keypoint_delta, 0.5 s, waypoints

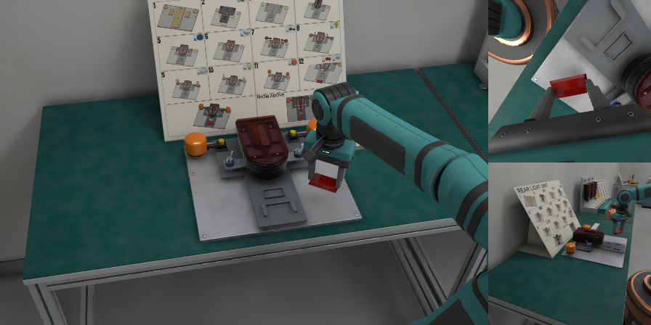R 204 944 957, 1 100 1, -90 1 43, 59. Base. Camera 1035, 1 68 73, 100 -1 0

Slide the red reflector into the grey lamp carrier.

R408522424493501542499499456 B500500500
